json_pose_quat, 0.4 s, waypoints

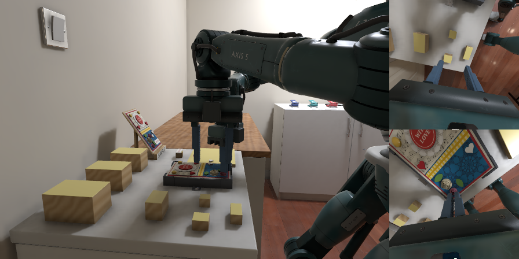R 421 30 53, 0 -1 -100, -51 -86 1, 5. L 449 213 138, 0 0 -100, -100 1 0, 50. Base. Camera 426 710 291, 11 -97 -19, -99 -12 0
{"right": {"position": [0.421, 0.030, 0.053], "rotation": [0.004, 0.964, -0.267, 0.002], "gripper": 0.005}, "left": {"position": [0.449, 0.213, 0.138], "rotation": [0.001, -0.703, 0.711, -0.001], "gripper": 0.050}, "base": [0.000, 0.000, 0.000]}

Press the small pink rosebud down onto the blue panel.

{"right": {"position": [0.421, 0.030, 0.049], "rotation": [-0.001, 0.965, -0.262, 0.001], "gripper": 0.007}, "left": {"position": [0.448, 0.213, 0.138], "rotation": [-0.001, -0.702, 0.712, -0.001]}, "base": [-0.001, 0.000, 0.000]}
